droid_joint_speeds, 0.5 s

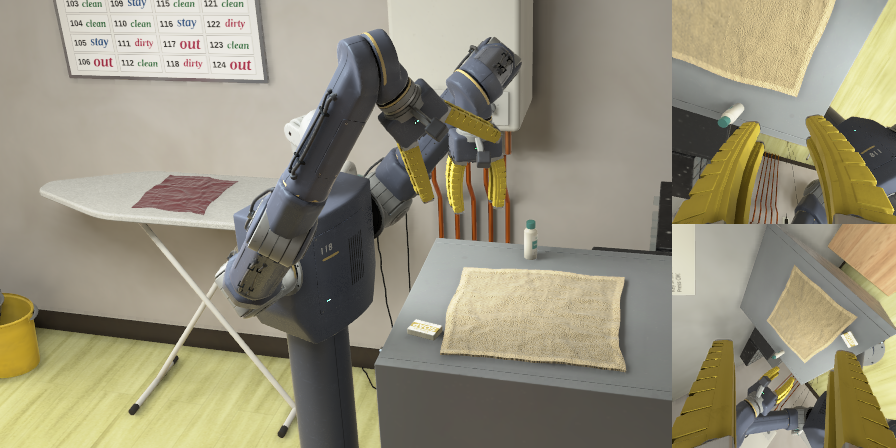R joints 132 28 -61 43 -143 158 8, 585 -264 340, 33 49 -80, -51 -62 -59, 110. L joints 143 13 -102 84 -80 121 164, 451 -3 134, 0 0 -100, -69 -73 0, 56. Camera 1333 -1443 946, -58 68 -44, 78 62 -8

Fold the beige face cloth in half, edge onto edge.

[0.43, 0.04, -1.35, 0.00, 0.29, -0.18, 0.12, 0.00, -0.07, -0.03, 0.03, 0.05, 0.00, -0.09, -0.04, 0.50]
